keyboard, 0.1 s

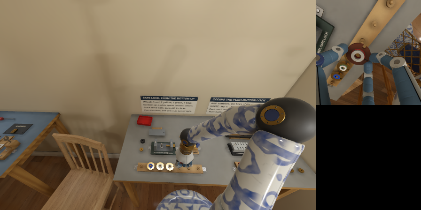R 134 705 333, 1 100 1, 7 1 -100, 31, tips 0 -50 146, 9 5 145, -9 4 145. Base. Camera 804, 0 64 77, 100 0 0

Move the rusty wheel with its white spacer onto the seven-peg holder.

> a1 f4 x15
